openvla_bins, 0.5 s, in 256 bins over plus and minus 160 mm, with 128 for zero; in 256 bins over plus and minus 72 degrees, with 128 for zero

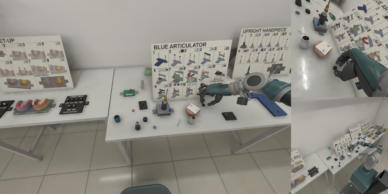R 325 28 615, -3 63 78, -78 -50 38, 18, tips 15 30 124, 24 63 125, 6 63 125, -10 41 59, -22 40 53. Base. Head -6 49. Camera 518, 0 -66 -75

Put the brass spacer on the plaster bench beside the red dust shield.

98 104 94 128 125 125 27 128 133 127 128 125 128 128 125 128 128 127 132 129 128 131 128 128 128 128 128
